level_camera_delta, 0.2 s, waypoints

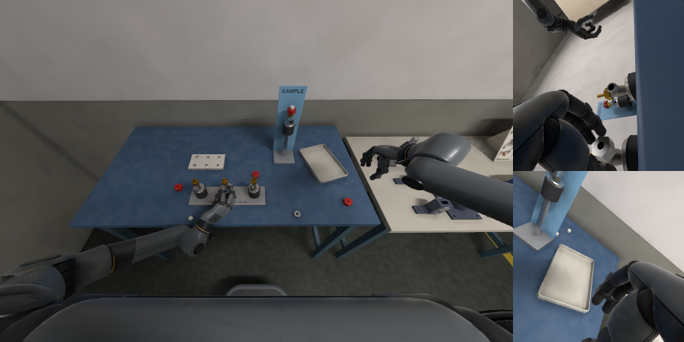R 400 473 375, -1 100 0, 0 0 100, 43, tips 16 17 123, 26 77 124, 6 76 124, -13 40 67. L -131 606 367, 1 0 100, -85 53 0, 36, tips 17 -20 124, 26 -73 125, 6 -73 124, -13 -40 67. Base. Head 0 52. Camera 696, 0 79 62, 100 0 0

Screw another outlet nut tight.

R499499500500498500501t500499500i500500500r500500499 L500500500500499500494t500495500i500505500m500505500r500499499 B500500499 E498500
